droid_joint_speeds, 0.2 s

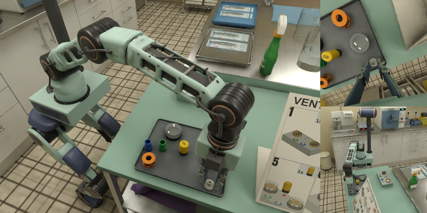R joints 14 54 3 46 -3 80 -99, 675 -147 894, 0 0 -100, 100 -5 0, 24. Torso joints 241. Base. Camera 691 -461 1452, -34 64 -69, 90 44 -3

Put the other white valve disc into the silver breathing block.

[0.00, 0.00, 0.00, -0.01, 0.00, 0.01, 0.00, 0.93, 0.000, 0.000, 0.000, 0.00]
